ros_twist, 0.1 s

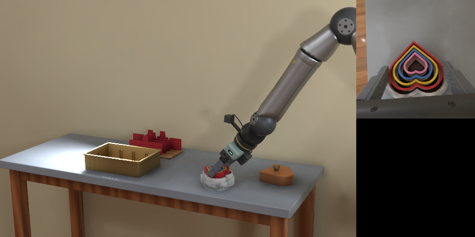R 677 -12 55, 66 -8 -75, -12 -99 1, 82. Camera 31 1522 615, 45 -86 -23, -89 -45 -1

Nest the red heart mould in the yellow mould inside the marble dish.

twist: {linear: {x: 0.000, y: 0.000, z: 0.000}, angular: {x: 0.00, y: 0.00, z: 0.00}}
gripper: {position: 0.096}
